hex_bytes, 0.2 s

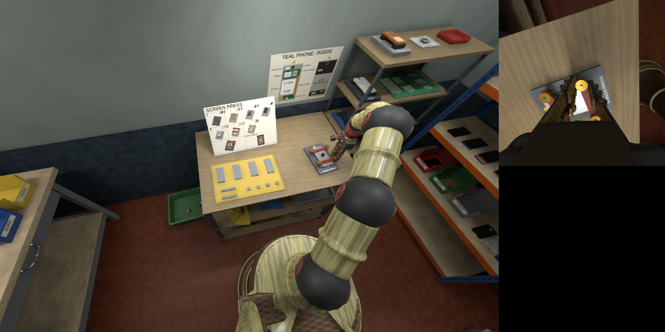R 513 903 637, 0 100 0, 1 0 -100, 24. Base. Camera 967, 0 84 53, 100 0 0

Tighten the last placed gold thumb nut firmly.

7FB803802802803D4DDEE800800800
